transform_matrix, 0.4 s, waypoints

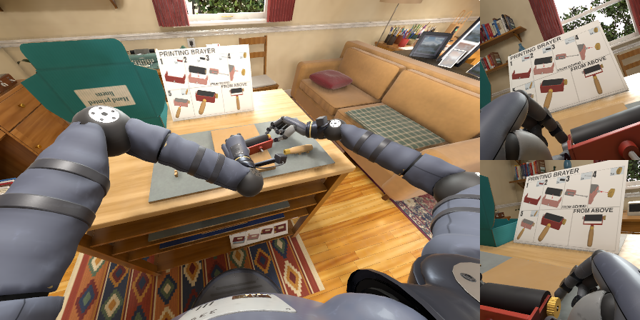R 589 -202 52, 0 78 -63, 91 25 32, 11, tips 15 29 125, 15 66 125, 6 43 71, -10 40 64, -22 39 57. L 545 -76 54, 67 -15 -73, -73 -31 -61, 1, tips 15 -35 123, 16 -60 125, 7 -44 68, -10 -42 60, -21 -41 55. Head -8 49. Camera 116 -12 465, 66 -9 -75, -14 -99 0
right matrix: -0.409 0.913 0.004 0.589 0.575 0.255 0.777 -0.202 0.708 0.320 -0.629 0.052; gripper: 0.011; thumb: 0.015 0.029 0.125; index: 0.015 0.066 0.125; middle: 0.006 0.043 0.071; ring: -0.010 0.040 0.064; little: -0.022 0.039 0.057
left matrix: 0.138 -0.733 0.666 0.545 -0.939 -0.311 -0.148 -0.076 0.316 -0.605 -0.731 0.054; gripper: 0.001; thumb: 0.015 -0.035 0.123; index: 0.016 -0.060 0.125; middle: 0.007 -0.044 0.068; ring: -0.010 -0.042 0.060; little: -0.021 -0.041 0.055
head: -0.144 0.850

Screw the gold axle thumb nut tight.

right matrix: -0.236 0.960 -0.150 0.591 0.623 0.268 0.735 -0.201 0.746 0.080 -0.662 0.051; gripper: 0.000; thumb: 0.015 0.037 0.122; index: 0.016 0.060 0.124; middle: 0.006 0.043 0.068; ring: -0.010 0.040 0.061; little: -0.021 0.040 0.055
left matrix: 0.141 -0.735 0.664 0.546 -0.939 -0.311 -0.145 -0.076 0.313 -0.603 -0.734 0.052; gripper: 0.000; thumb: 0.016 -0.037 0.122; index: 0.017 -0.053 0.123; ring: -0.010 -0.042 0.061; little: -0.021 -0.040 0.056
